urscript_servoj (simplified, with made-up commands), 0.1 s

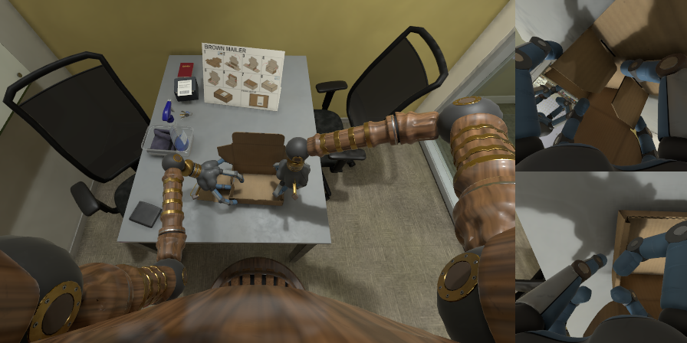R joints 35 73 -130 103 59 -61 39, 519 -134 81, 0 -4 -100, 72 69 -3, 15, tips 0 0 179, 34 0 132, 0 34 132, -34 0 133. L joints -4 1 15 85 49 -95 -99, 536 111 56, 2 -76 -65, -2 65 -76, 76, tips 0 52 178, 85 1 178, 0 -43 179, -96 2 173. Torso joints 530. Base. Head 1 62. Camera 99 0 1005, 46 1 -89, 2 -100 0
right: servoj([0.6156, 1.2686, -2.2637, 1.8051, 1.0351, -1.0568, 0.6865])
right: rq_move(236)
right: set_thumb([0.000, 0.000, 0.179])
right: set_index([0.034, 0.000, 0.132])
right: set_middle([0.000, 0.034, 0.132])
right: set_ring([-0.034, 0.000, 0.133])
left: servoj([-0.0646, 0.0118, 0.2577, 1.4896, 0.8518, -1.6504, -1.7333])
left: rq_move(156)
left: set_thumb([0.000, 0.052, 0.178])
left: set_index([0.085, 0.001, 0.178])
left: set_middle([0.000, -0.043, 0.179])
left: set_ring([-0.096, 0.002, 0.173])
set_torso([0.530])
set_base([0.000, 0.000, 0.0000])
set_head([0.0181, 1.0843])

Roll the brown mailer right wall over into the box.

right: servoj([0.6056, 1.2321, -2.2854, 1.7646, 1.0085, -1.0352, 0.7070])
right: set_index([0.035, 0.000, 0.132])
right: set_middle([0.000, 0.034, 0.133])
left: servoj([-0.0626, 0.0129, 0.2598, 1.4793, 0.8563, -1.6474, -1.7427])
left: rq_move(140)
left: set_thumb([0.000, 0.066, 0.180])
left: set_index([0.080, 0.000, 0.178])
left: set_ring([-0.093, 0.001, 0.173])
set_base([0.000, 0.000, -0.0002])
set_head([0.0193, 1.0842])
